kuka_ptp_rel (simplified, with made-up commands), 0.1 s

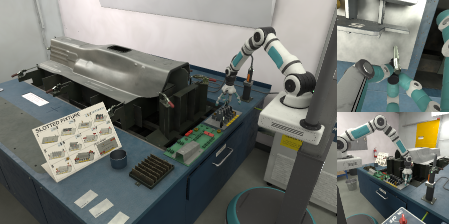R joints 30 55 89 0 34 14, 566 -292 70, 1 0 -100, 71 -70 1, 9, tips 0 -12 146, 89 -29 145, 7 10 147, -7 10 146, -89 -29 145. Torso joints 744. Base. Camera -166 1357 996, 54 -68 -50, -78 -62 0

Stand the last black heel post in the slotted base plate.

PTP_REL {A1 -0.01, A2 0.43, A3 -0.27, A4 0.00, A5 -0.16, A6 0.01}
GRIP(16.3)
